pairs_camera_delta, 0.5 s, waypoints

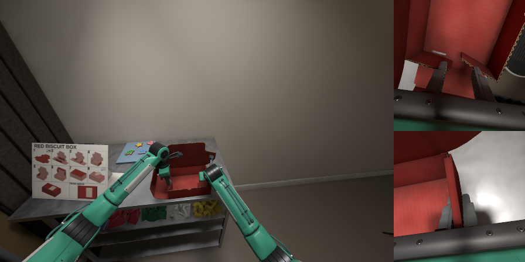R 61 286 801, -7 42 91, 99 -5 10, 11. L -156 269 727, 10 84 54, 22 51 -83, 41. Base. Camera 1545, 0 -85 -52

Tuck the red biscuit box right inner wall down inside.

R: position x=+0 y=+0 z=+3 rotation rx=-0.1 ry=+0.0 rz=+0.0 grip=-3 | L: position x=+0 y=+1 z=+3 rotation rx=-0.1 ry=+0.0 rz=+0.0 grip=+3 | base forward=+0 left=+0 turn_left=+0.0
